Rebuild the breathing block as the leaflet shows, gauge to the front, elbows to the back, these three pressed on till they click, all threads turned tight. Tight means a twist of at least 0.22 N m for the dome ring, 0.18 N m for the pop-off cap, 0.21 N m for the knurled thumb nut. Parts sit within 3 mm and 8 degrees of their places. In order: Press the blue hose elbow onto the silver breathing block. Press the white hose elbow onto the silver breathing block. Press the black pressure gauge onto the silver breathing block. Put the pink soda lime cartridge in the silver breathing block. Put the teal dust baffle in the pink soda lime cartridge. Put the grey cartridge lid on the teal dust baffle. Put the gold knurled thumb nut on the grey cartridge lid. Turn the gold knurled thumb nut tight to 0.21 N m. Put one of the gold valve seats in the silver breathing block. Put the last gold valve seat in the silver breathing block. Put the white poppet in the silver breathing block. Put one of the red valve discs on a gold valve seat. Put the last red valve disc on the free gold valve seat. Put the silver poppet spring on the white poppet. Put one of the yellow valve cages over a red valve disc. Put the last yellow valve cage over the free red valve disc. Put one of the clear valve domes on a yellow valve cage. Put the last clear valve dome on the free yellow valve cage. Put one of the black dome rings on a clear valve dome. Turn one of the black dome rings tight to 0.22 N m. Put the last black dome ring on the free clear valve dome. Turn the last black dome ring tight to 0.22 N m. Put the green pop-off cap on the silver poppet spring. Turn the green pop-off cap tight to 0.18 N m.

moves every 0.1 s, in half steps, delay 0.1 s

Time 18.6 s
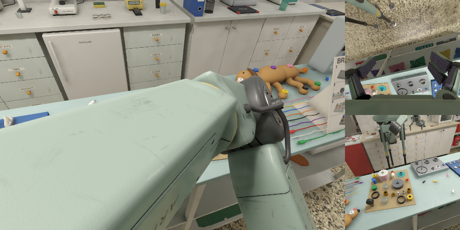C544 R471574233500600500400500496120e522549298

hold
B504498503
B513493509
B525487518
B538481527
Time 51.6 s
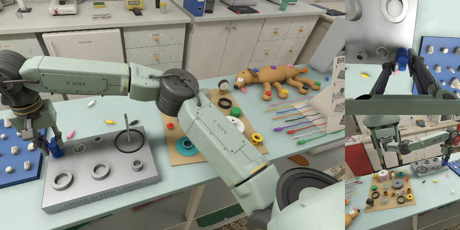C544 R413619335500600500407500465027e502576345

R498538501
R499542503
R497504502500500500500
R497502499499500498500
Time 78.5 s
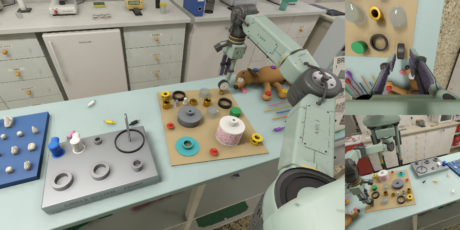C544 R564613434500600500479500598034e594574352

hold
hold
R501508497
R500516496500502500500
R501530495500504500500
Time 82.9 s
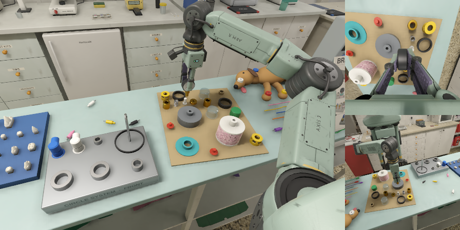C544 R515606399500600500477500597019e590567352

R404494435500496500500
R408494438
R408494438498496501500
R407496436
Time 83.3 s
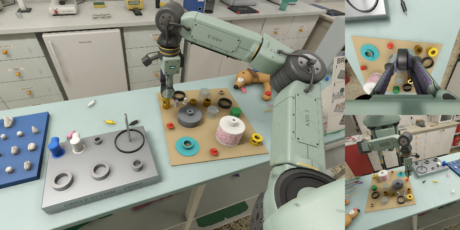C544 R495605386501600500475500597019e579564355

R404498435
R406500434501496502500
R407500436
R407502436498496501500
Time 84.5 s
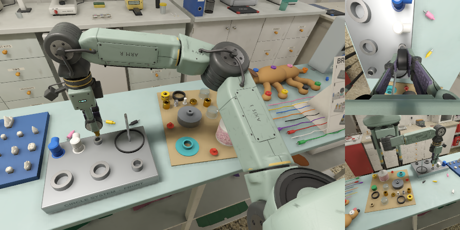C544 R441610349501600500468500595019e531561354

hold
hold
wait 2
R502502499
R503506501
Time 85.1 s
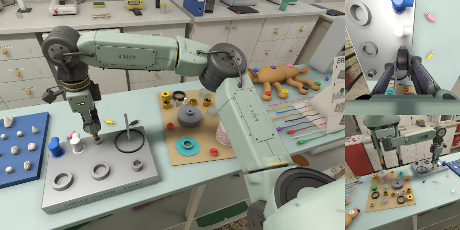C544 R440611348500600500468500595019e530562354

R504508502
R502508503
R501508502
R500508500
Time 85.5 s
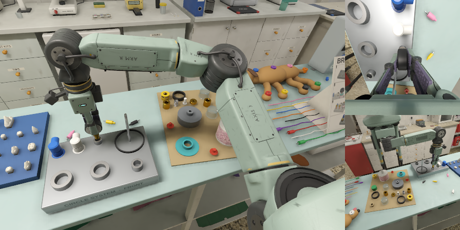C544 R441612348500600500468500595019e530563355

R502508499
R500510500
R500510500
R501512502
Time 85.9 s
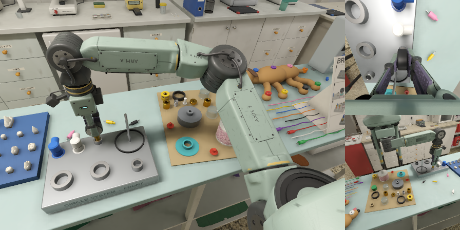C544 R441614348500600500468500595019e530563355

R501512502500500500500
R502512499
R502510499
R500512500
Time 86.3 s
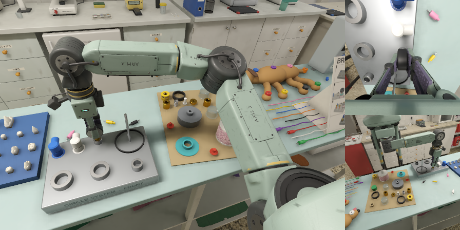C544 R441617348500600500468500595019e531565356

R501512502
R501514502
R501518502
R501522502
R501526502
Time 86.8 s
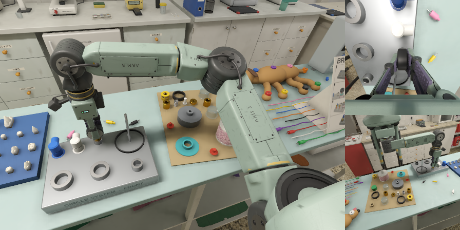C544 R441617348500600500468500595019e531565356

R501532502
R503534501
R503538501
R499504503
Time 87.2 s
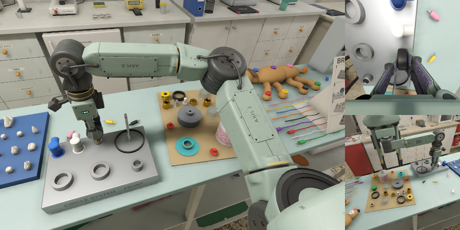C544 R441618348499600500468499595019e531565356

hold
R501504502
hold
hold
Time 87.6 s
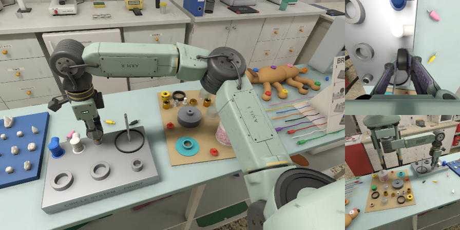C544 R441618348500600500468500595019e531565356

hold
R503500501
R503496501
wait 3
R500498500500500500500
hold
hold
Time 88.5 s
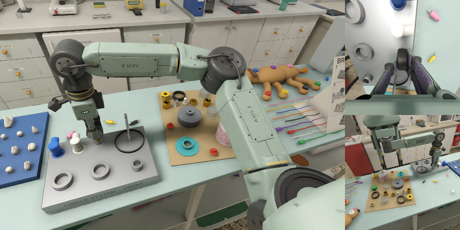C544 R441618348500600500468500595019e531565356

hold
R502500499500500500510
hold
hold
hold
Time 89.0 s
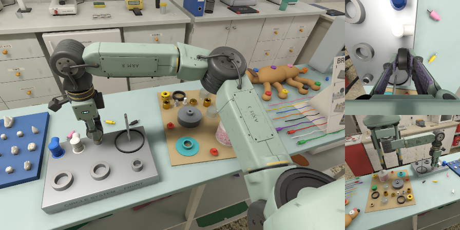C544 R441618348500600500468500595027e531565356

hold
hold
R501484502
R501466502
R501438502
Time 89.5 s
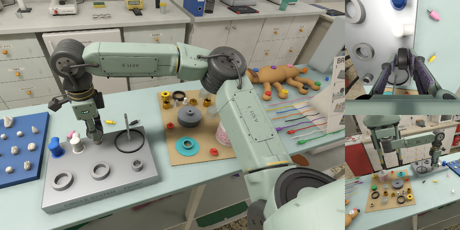C544 R441617348500600500468500595029e531565356

R500418500
R500414500
R503422501
R518440503499500498500
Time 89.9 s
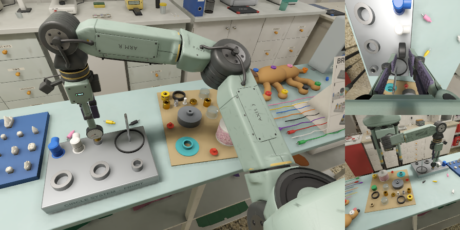C544 R441601348499600500468500595029e530558353

R541458506
R572472512
R595482512500500500540
R608492514500500500540
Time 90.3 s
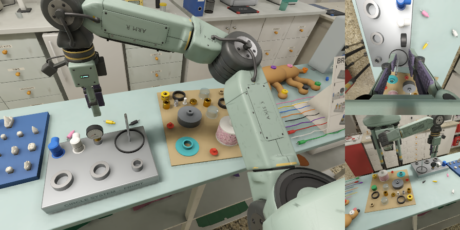C544 R449591350500600500468500595029e537554352

R610500515500500500540
R611504516499500498540
R611506516499500498540
R611510516499500498540
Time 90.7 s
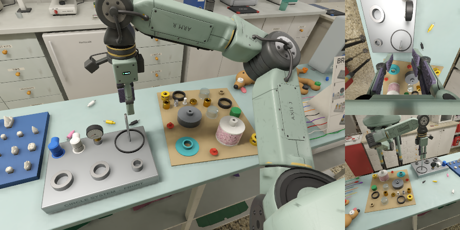C544 R472590353499600500468499595051e560554354

R611514516499500498540
R609514516499500498535
R609516516
R611518516
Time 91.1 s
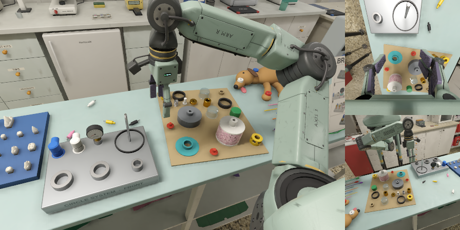C544 R495593356499600500468499595087e582558351

R611520516
R609520516e594522450
R606522515e591510438
R609524516e588502425
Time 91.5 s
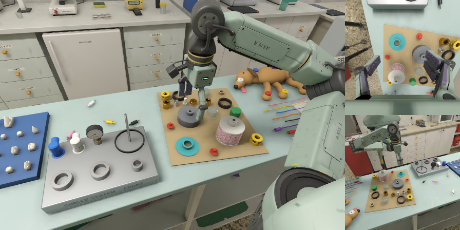C544 R518596359499600500468500595104e603565343

R609528516e582506422
R604532516e572518428
R603536514e565510421
R586538513e551512433
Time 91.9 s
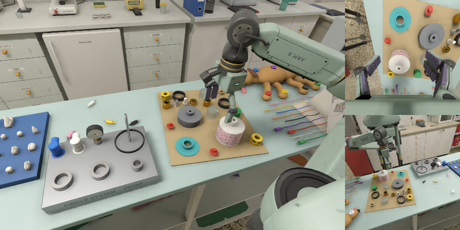C544 R541602363499600500468500595104e620568328

R562538508e537520456
R535536505
R513528502
R502516499
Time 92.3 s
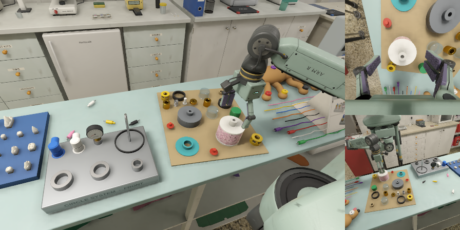C544 R555610365500600500468500595104e629572317

hold
hold
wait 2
R501510502
R502524503
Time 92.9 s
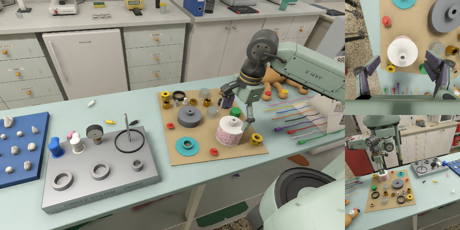C544 R555612364500600500468500595104e629573317

R504538502
R504546500
R503548501
R501548502
